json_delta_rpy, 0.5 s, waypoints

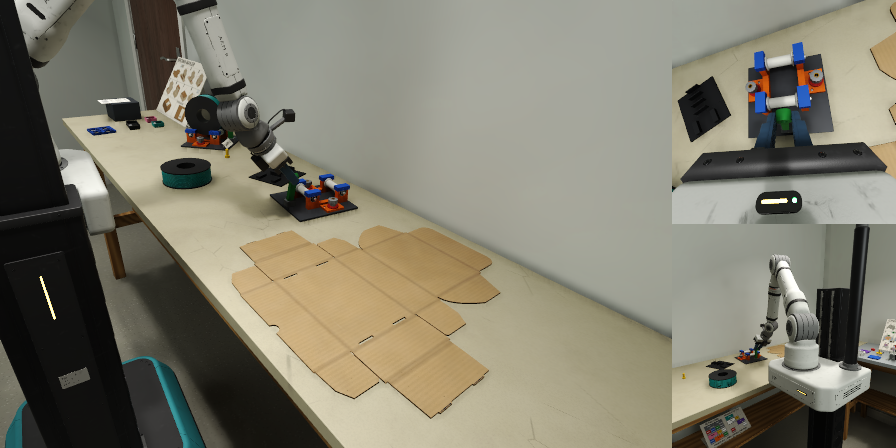R -65 -544 912, 9 -62 -78, -99 4 -15, 21. Base. Camera -932 -67 1294, 72 -52 -46, -56 -82 5

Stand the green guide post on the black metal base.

{"arm": {"position": {"x": 4.5, "y": 2.0, "z": -3.2}, "rotation": {"roll": -4.3, "pitch": 5.3, "yaw": -0.1}, "grip": 0.00}}
